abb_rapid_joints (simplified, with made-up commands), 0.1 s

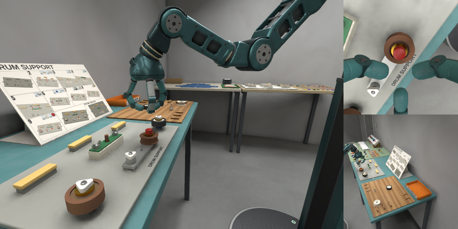R joints -38 38 76 -20 -79 -151, 537 310 110, 0 0 -100, -99 -12 0, 31, tips 0 -25 136, 21 12 137, -21 12 137. Torso joints 743. Base. Camera 310 720 234, 34 -90 -28, -94 -35 -1
MoveAbsJ [-38.1,37.8,75.8,-20.0,-78.6,-151.3], v10, fine, tool0;
g_MoveTo 31.5;
Set_thumb [0.0,-24.6,136.3];
Set_index [20.6,11.9,136.6];
Set_middle [-20.6,11.9,136.6];
Set_torso [743.5];
Set_base [0.0,0.0,0.0];

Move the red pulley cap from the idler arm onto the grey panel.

MoveAbsJ [-38.1,36.9,71.0,-20.5,-73.1,-149.2], v200, fine, tool0;
g_MoveTo 31.6;
Set_thumb [0.0,-24.5,137.1];
Set_index [20.6,12.5,136.7];
Set_middle [-20.5,12.4,136.8];
